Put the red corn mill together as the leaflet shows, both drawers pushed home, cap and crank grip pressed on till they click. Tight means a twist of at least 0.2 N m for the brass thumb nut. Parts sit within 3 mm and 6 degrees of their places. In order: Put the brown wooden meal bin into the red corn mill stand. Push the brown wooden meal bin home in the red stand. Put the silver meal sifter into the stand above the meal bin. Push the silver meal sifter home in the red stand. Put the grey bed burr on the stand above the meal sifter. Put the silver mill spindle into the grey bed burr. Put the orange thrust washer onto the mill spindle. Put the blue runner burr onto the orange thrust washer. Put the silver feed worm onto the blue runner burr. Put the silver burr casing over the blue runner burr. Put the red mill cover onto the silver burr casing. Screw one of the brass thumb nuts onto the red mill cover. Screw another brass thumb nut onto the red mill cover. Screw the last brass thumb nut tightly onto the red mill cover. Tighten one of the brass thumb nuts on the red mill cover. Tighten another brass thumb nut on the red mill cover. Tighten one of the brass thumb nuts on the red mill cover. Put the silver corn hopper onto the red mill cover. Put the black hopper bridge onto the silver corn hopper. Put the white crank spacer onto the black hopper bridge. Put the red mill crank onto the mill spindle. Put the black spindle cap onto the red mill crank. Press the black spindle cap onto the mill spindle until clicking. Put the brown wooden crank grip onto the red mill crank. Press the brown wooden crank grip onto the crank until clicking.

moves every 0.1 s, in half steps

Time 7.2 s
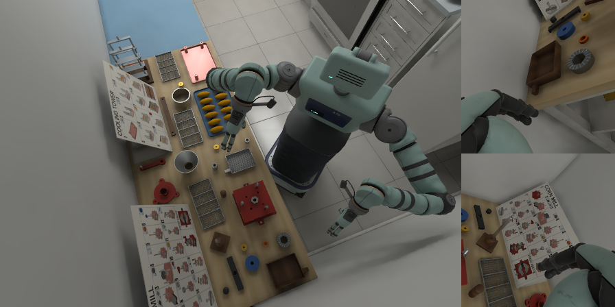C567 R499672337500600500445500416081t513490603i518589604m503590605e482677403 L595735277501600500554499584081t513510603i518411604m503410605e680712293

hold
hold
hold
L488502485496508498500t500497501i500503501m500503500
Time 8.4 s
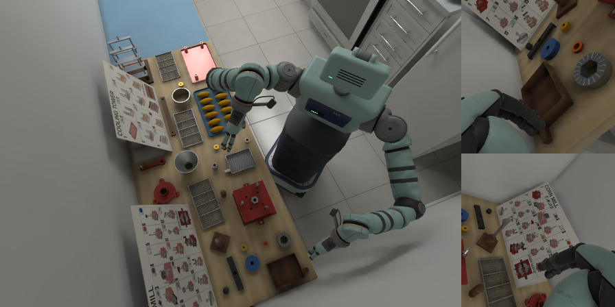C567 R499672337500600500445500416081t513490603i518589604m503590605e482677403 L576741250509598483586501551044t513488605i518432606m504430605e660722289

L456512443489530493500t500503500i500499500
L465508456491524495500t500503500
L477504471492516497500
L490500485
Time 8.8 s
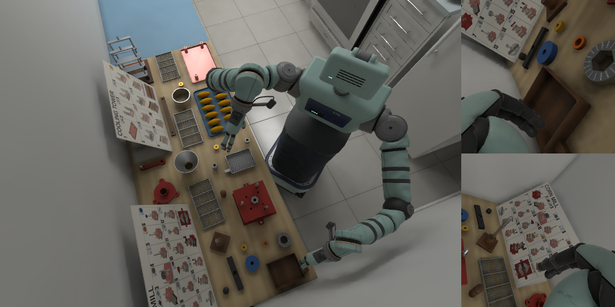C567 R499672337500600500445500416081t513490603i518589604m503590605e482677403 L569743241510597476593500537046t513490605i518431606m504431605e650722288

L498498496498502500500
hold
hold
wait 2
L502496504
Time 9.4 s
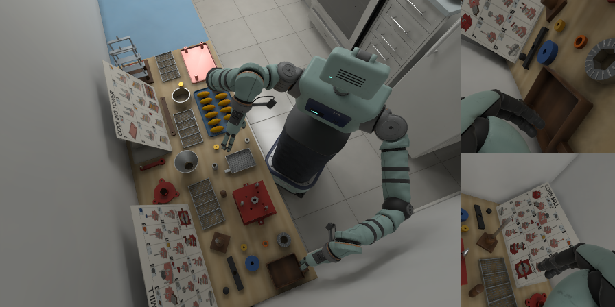C567 R499672337500600500445500416081t513490603i518589604m503590605e482677403 L568743240510597476593500537047t513490605i518431606m504431605e649722288

hold
hold
L502496502
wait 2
L497510492
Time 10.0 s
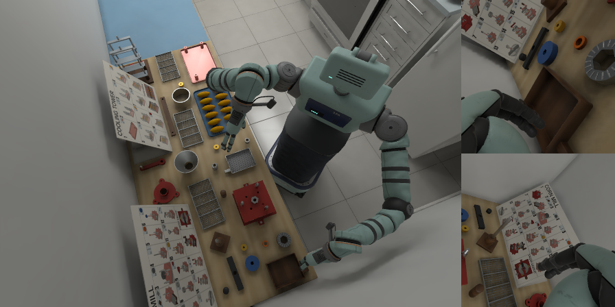C567 R499672337500600500445500416081t513490603i518589604m503590605e482677403 L568743240510597476593500537047t513490605i518431606m504431605e650722288

L490522481500502500500
L486528478500504502500
L488528479
L496530485
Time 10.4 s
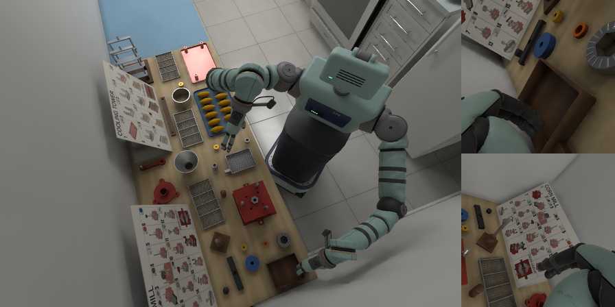C567 R499672337500600500445500416081t513490603i518589604m503590605e482677403 L566750235509597476594500535047t513490605i518431606m504431605e646724289

L501530490
L503528492
L503524494500502500500
L502514498
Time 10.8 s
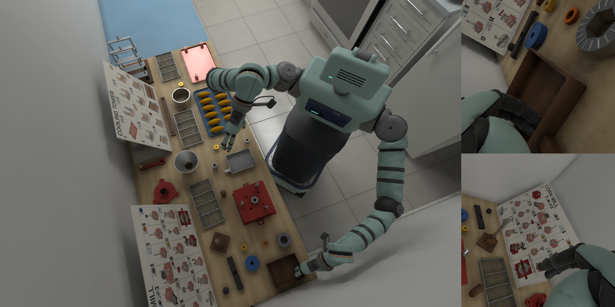C567 R499672337500600500445500416081t513490603i518589604m503590605e482677403 L566757233509597476594500534047t513490605i518431606m504431605e645727290

L502502502
hold
hold
Lt500497500i500502500m500503500
Lt500495500i500504500m500505500
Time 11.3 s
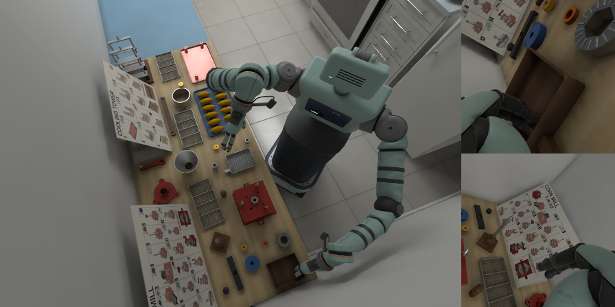C567 R499672337500600500445500416081t513490603i518589604m503590605e482677403 L566757233508597476594501534045t513489605i517431606m504432605e645727290

Lm500505500
Lt500495500i500505500m500505500
Lt500496500i500505500m500505500
Lt500496500i500505500m500505500
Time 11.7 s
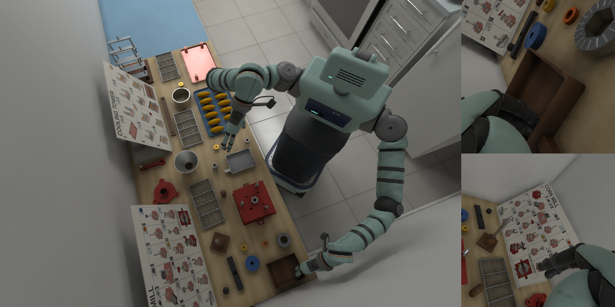C567 R499672337500600500445500416081t513490603i518589604m503590605e482677403 L566757233508597476594501534035t513484605i517435606m504439605e645727290

Lt500496500i500506500m500505500
Lt500496500i501507500m500505500
Lt500501500i501507500m500505500
Li500507500m500500499
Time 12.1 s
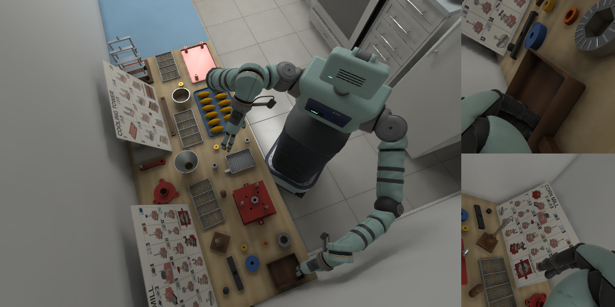C567 R499672337500600500445500416081t513490603i518589604m503590605e482677403 L566757233508597476594501534029t513483605i518441606m504443606e645727290

Li500508499m500500499
Li500508499
Lt500495499i500504499m500501500
Lt501485497i500508498m500504499
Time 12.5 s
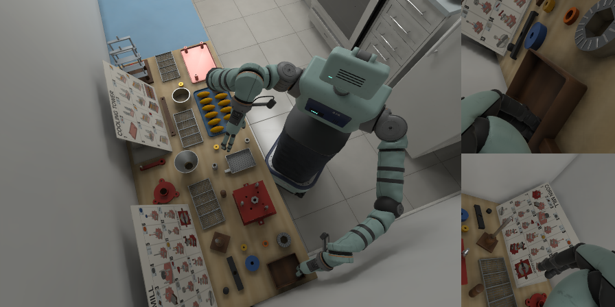C567 R499672337500600500445500416081t513490603i518589604m503590605e482677403 L566757233508597476594501534028t513484605i518444606m504443605e645727290

Lt502477494i499512496m500507498
Lt502476493i499515495
Lt502476493i499516495m500507498
hold
L502496502
L502484502
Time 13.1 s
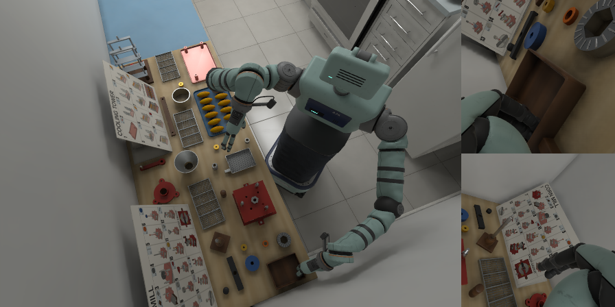C567 R499672337500600500445500416081t513490603i518589604m503590605e482677403 L566757233508597476594500534025t513482604i517445606m503444605e645727290

L502470504t501480495i500513496m500505498
L501468512t501484496i500512496m500504498
L501472524500502500500
L499470542500504500500t502481495i500513495m500506498
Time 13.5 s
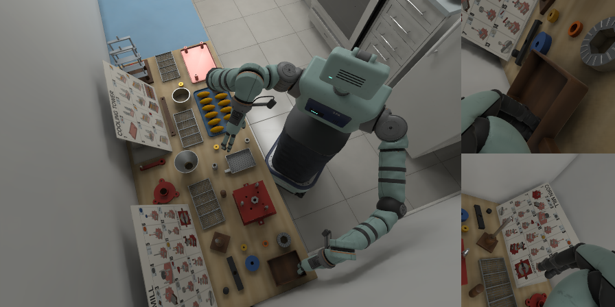C567 R499672337500600500445500416081t513490603i518589604m503590605e482677403 L566750237508597475594500533026t512482604i518445606m503444605e646725289

L499464560502504502500t502479494i500514495
L500460570502506502500t502477494i499516495m500507498
L498460570502508502500
L498468556
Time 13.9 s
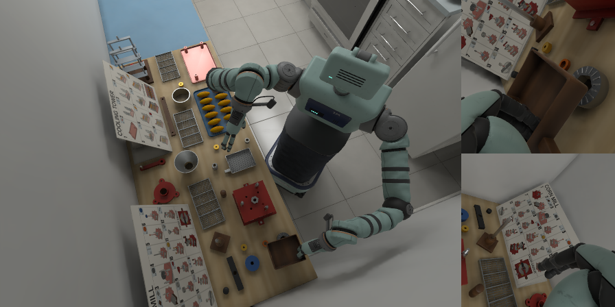C567 R499672337500600500445500416081t513490603i518589604m503590605e482677403 L565743251506597476596502529025t512482604i517444606m503444605e651724289

L500476540502504500500
L502486522
hold
L500496502502500500500
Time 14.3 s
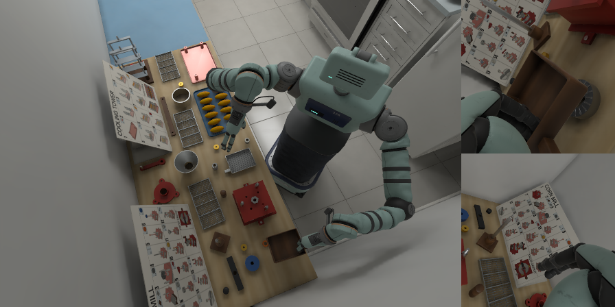C567 R499672337500600500445500416081t513490603i518589604m503590605e482677403 L565741255506597476596501528025t512482604i517444606m503444605e652723289

hold
L502496502
B499499501
B494493509
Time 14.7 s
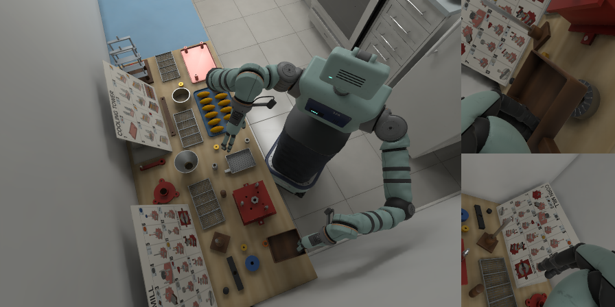C567 R499672337500600500446500416081t513490603i518589604m503590605e482677403 L566741255506597477596501528025t512482604i517444606m503444605e652723289

B485482523
B475471536
B469463545
B468461547
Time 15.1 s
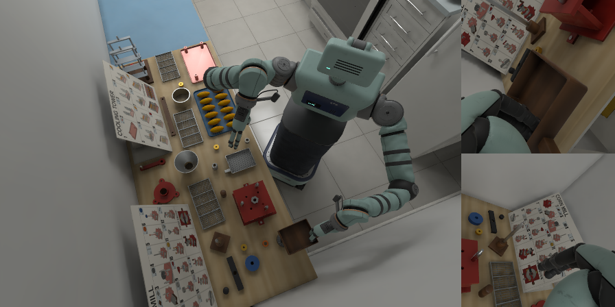C567 R504671342500600500456500410081t513490603i518589604m503590605e479677405 L579740268508597477592501539025t512482604i517444606m503444605e660723307

B471465543
B477473533
Lt502481495i500514495 B487485519
Lt502484496i500512496m501506498
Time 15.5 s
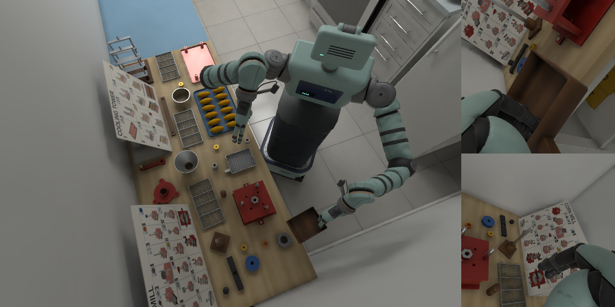C567 R505672345500600500464500407081t513490603i518589604m503590605e476678405 L587740278511597478588501547025t512482604i517444606m503444605e665723327

hold
hold
Lm500505498
hold
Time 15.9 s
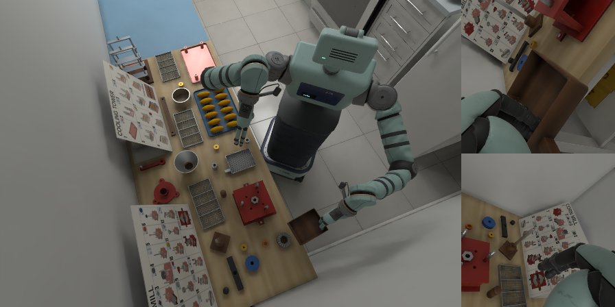C567 R506672344500600500464500407081t513490603i518589604m503590605e476677405 L588741276510597479588501547026t512482604i517444606m503444605e666723327

hold
hold
hold
hold
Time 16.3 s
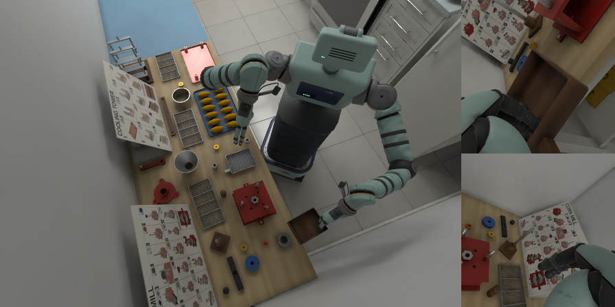C567 R506672344500600500464500407081t513490603i518589604m503590605e476677405 L588741277510597479588501547026t512482604i517444606m503444605e666723327

hold
L497498524500502500500
L491504545500504502500
L487508565502506502500
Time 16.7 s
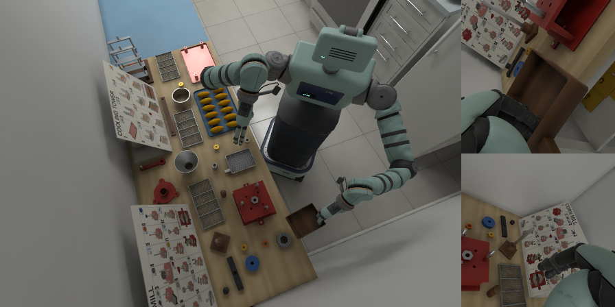C567 R506672344500600500464500407081t513490603i518589604m503590605e476677406 L586742283509597478589502545026t512482604i517444606m503444605e667724328

L483512581502508502500t502483496m500506498
L480512590502510502500t502480495i500514496m500507498
L477512596504510502500t503478494i500515495
L480512590504508502500t503477493i499516494m501508497
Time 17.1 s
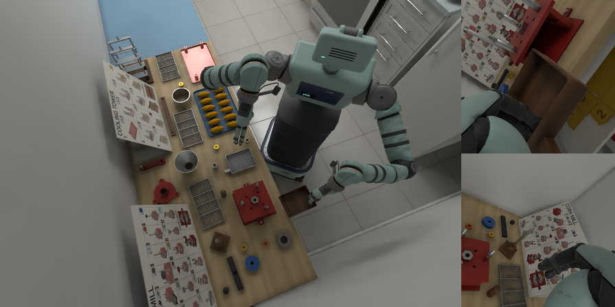C567 R506672344500600500464500407081t513490603i518589604m503590605e476677405 L581745303506598479592502539025t513482604i518445606m503444605e669727329

L483512579502508502500
L485510559502506502500
L487506541502504502500
L485508525t502481495i500514496m500506498
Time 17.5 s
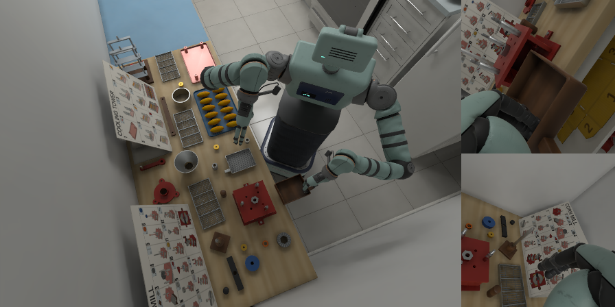C567 R506672344500600500464500407081t513490603i518589604m503590605e476677405 L578748314504598479593503535025t513482604i517445606m504444605e668729330

L481512510502502500500t501484496i500512496m500505498
L478516500e475522503
L476516495
L486510496
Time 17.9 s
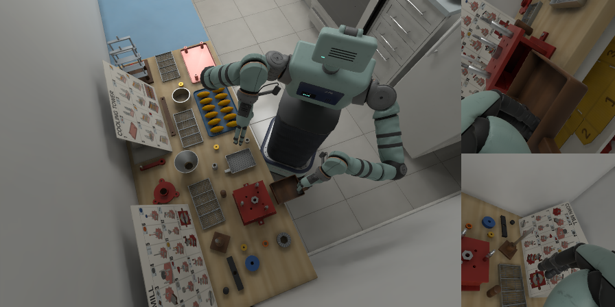C567 R506672344500600500464500407081t513490603i518589604m503590605e476677405 L573752314505598480594503535026t513482604i517445605m504444605e663733330

hold
hold
hold
L500496502
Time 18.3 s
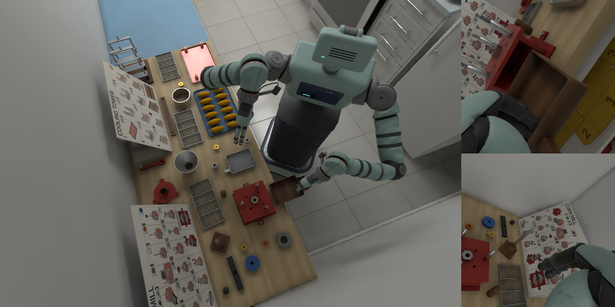C567 R506672344500600500464500407081t513490603i518589604m503590605e476677405 L573752314504598480594503535026t513482604i517445605m504444605e663733331

hold
L494500495500506500500
L487504489498510500500
L485504486498510500500
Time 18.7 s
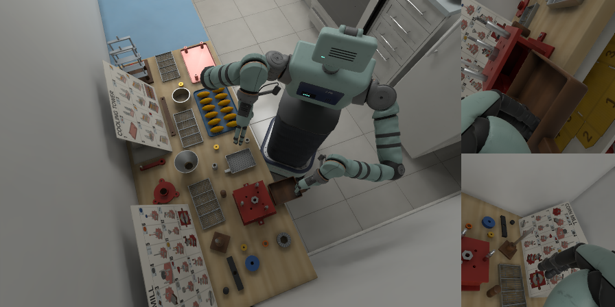C567 R506672344500600500464500407081t513490603i518589604m503590605e476677405 L571753312504598479595503530026t513482604i517445605m504444605e661734330

L485504488500508500500i500511497
L487502492500506500500
L488500497
L492498497
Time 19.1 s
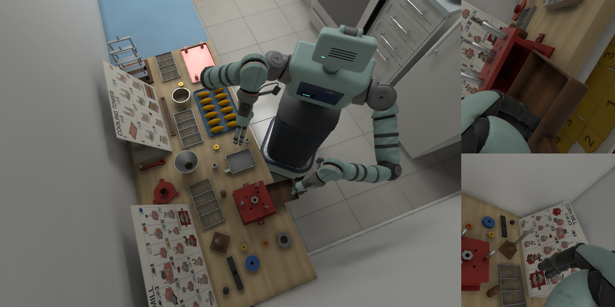C567 R506672344500600500464500407081t513490603i518589604m503590605e476677405 L568755310504598479596502527026t513482604i518444606m504444605e659734330

L494496497
L498496498
L500496498
L500496496
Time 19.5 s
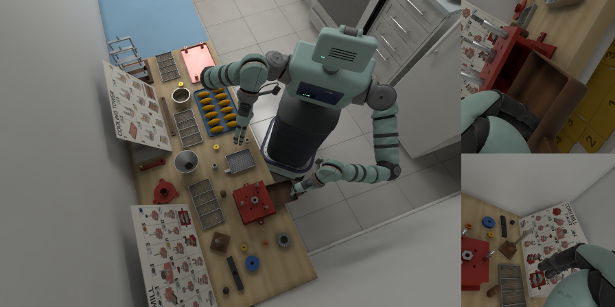C567 R506672344500600500464500407081t513490603i518589604m503590605e476677405 L567754309504598479596502527026t513482604i518444606m504444605e658734330

L500496496
L500496498
hold
hold
L502500502
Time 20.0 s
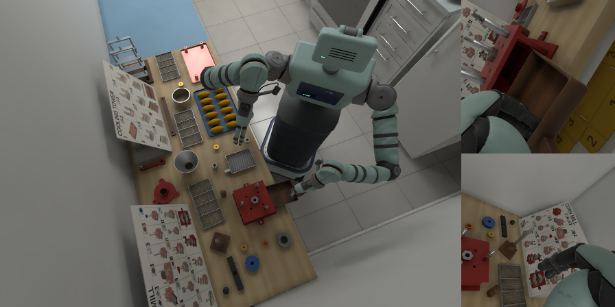C567 R506672344500600500464500407081t513490603i518589604m503590605e476677405 L567754308503598479596502527026t513482604i518444606m504444605e657734330

L500502502
L498500502
L496498502
L492496501500498500500
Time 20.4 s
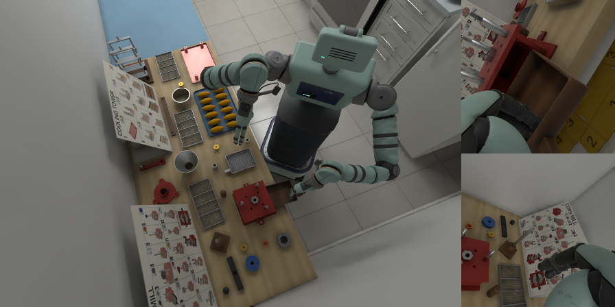C567 R506672344500600500464500407081t513490603i518589604m503590605e476677405 L566755308503598479596502527026t513482604i518444606m504444605e657734330

L490496499
L490496499498498500500
L490498501
L494498501500498500500
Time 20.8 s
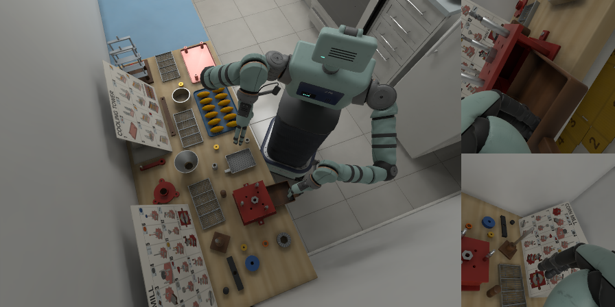C567 R506672344500600500464500407081t513490603i518589604m503590605e476677405 L564755307504598479596502528026t513482604i518444606m504444605e654734330

hold
L502496502
hold
L500496502
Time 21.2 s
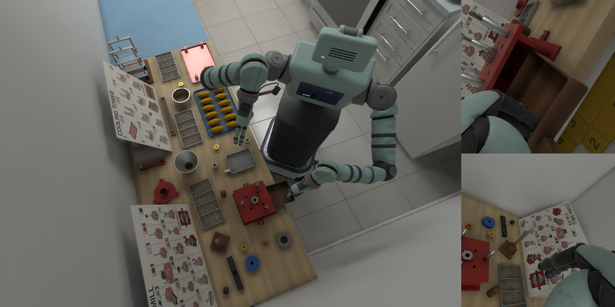C567 R506672344500600500464500407081t513490603i518589604m503590605e476677405 L563755307504598479596502529026t513482604i518444606m504444605e654734330

L490496503500496502500
L477496504500494502500
L472496501500494500500
L468496498500494500500
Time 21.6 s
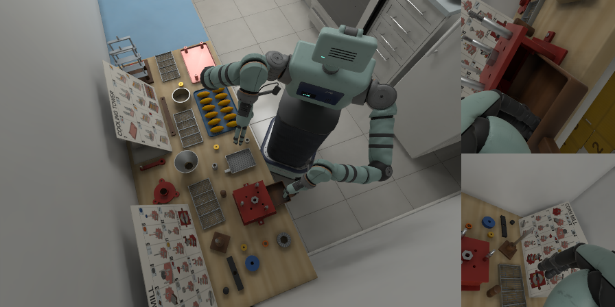C567 R506672344500600500464500407081t513490603i518589604m503590605e476677405 L558755307505598480594502533026t513482604i518444606m504444605e649734329

L461496492
L453496485
L457496485t502483496i500512496m500506498
L467496490t502480495i500514495m500507497
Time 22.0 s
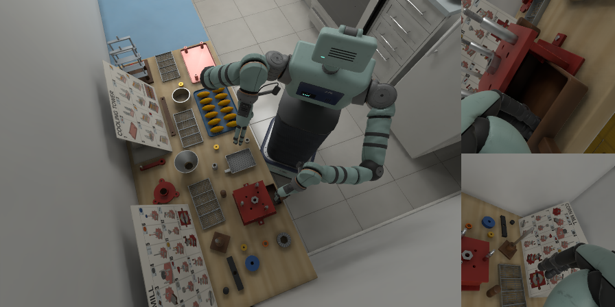C567 R506672344500600500464500407081t513490603i518589604m503590605e476677405 L548755304505598480594502534026t513482604i518444606m504444605e639732329

L482496496t502478494i499515495
L496496500t501480495i499513496
Lt501484497i499511497m500505499
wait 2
Lt501483496
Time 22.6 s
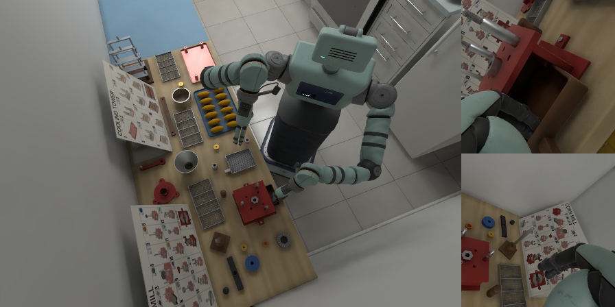C567 R506672344500600500464500407081t513490603i518589604m503590605e476677405 L547755304505598480594502534026t513482605i517444606m504444605e637732330

hold
L504496500
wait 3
L502496502t501492499i500506499m500503499
Lt500499500i500501500m500501500
Lt500501500i500499500m500499500
L502494502t500501500i500498500m500498500
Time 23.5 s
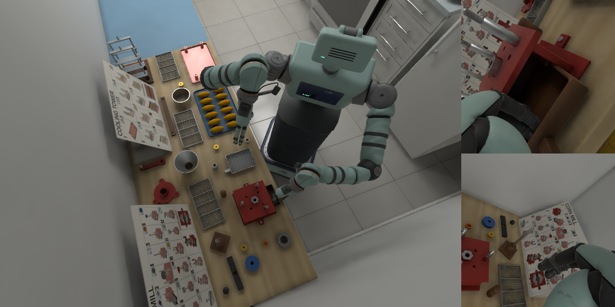C567 R506672344500600500464500407081t513490603i518589604m503590605e476677405 L547755303505598480594502534028t513484605i518443606m503443605e637732330

L502476502t500502500i500498500m500497500
L502460502t500502500i500497500m500497500
L504464502t500505499i500491499m500493500
L506474503t500503499i500492499
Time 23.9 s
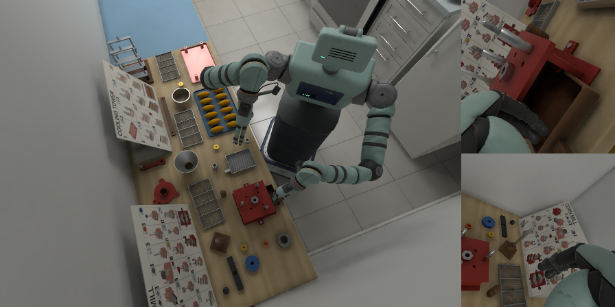C567 R506672344500600500464500407081t513490603i518589604m503590605e476677405 L547749304505598479594503534035t513486605i518439606m503439605e637729328

L508484503t500501500
L513488506i500499500m500498500
L527492511
L539496514
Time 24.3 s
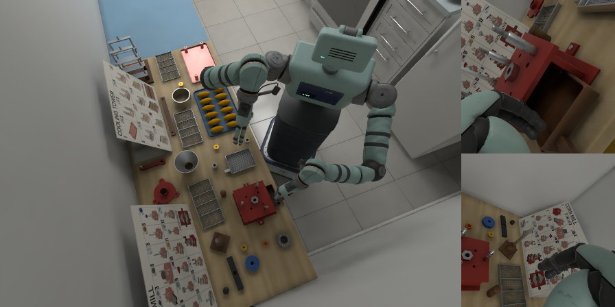C567 R506672344500600500464500407081t513490603i518589604m503590605e476677405 L550747305505598479594503534041t513488605i518434605m503435605e640728328

L546498517
L548498519
L537500514500500500500
L523502509500500504500
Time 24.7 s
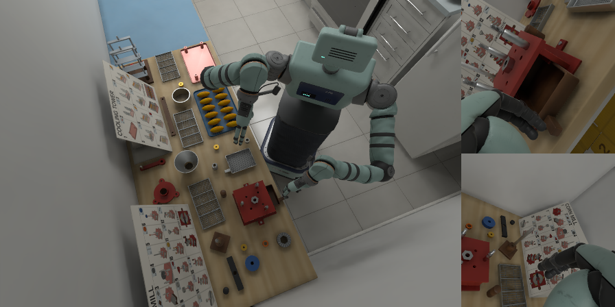C567 R506672344500600500464500407081t513490603i518589604m503590605e476677405 L559747308504598479594503534041t513488605i518435605m503435605e649730328

L515510506499502508500
L512516503499502512500
L510520503498502516500
L508522503496502518500
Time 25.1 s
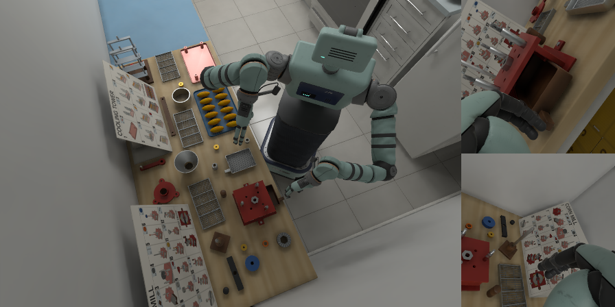C567 R506672344500600500464500407081t513490603i518589604m503590605e476677405 L561751309495597478594512532041t513487605i518435605m503435605e655736331

L504520500496502516500
L498514500497502512500
L492510499499502508500e496522514
L486504496499500506500
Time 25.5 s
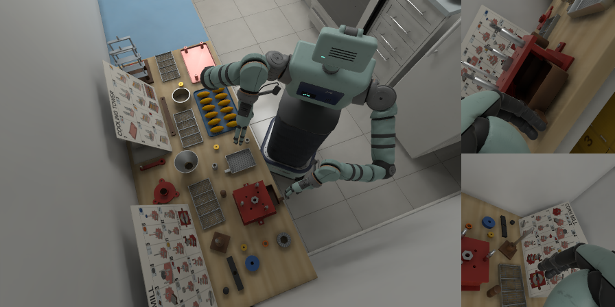C567 R506672344500600500463500407081t513490603i518589604m503590605e476677405 L561755308486596476593521530041t513487605i518435605m503435605e658742334

L473500493
L463498486
L459498487
L463496488
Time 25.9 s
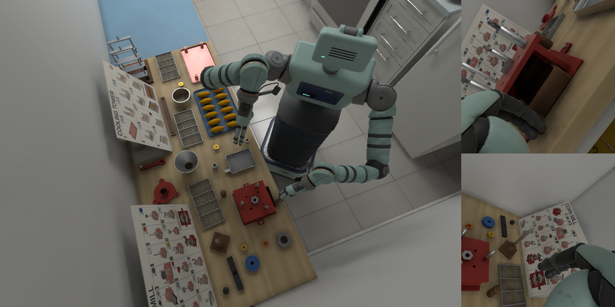C567 R506672344500600500464500407081t513490603i518589604m503590605e476677405 L553756305485596476592522531040t513487605i518435605m503435605e650742334

L475496491
L484496496
L492496499
Li500498500
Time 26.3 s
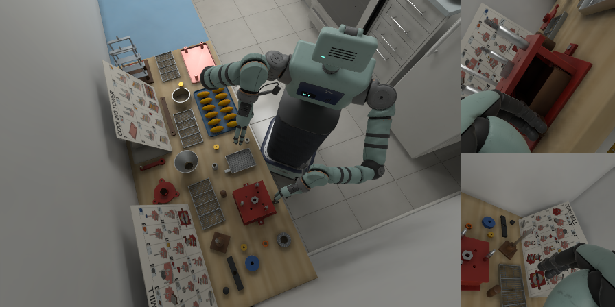C567 R506672344500600500464500407081t513490603i518589604m503590605e476677405 L549756304485596476592523531038t513487605i518437605m503437605e646741333

Li500496500m500497501
hold
L502496502i500495500m500496501
L515488506i500494501m500495501
L529480511m500495501
